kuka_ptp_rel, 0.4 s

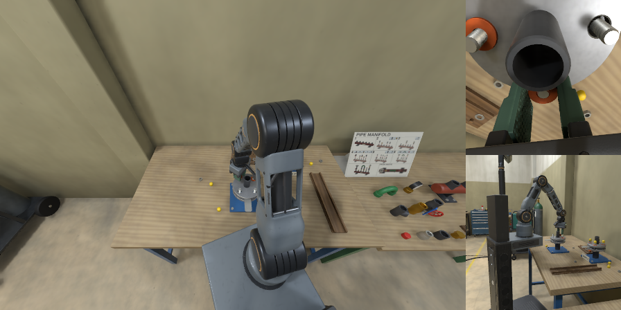R joints 8 20 127 1 33 140, 413 -49 979, 0 1 -100, -52 85 1, 27. Torso joints 583. Base. Head -21 48. Camera 14 138 1610, 63 -24 -74, -36 -93 0

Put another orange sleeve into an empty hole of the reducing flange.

PTP_REL {A1 -0.01, A2 1.55, A3 0.06, A4 0.03, A5 -1.60, A6 -0.03}
GRIP(0.3)
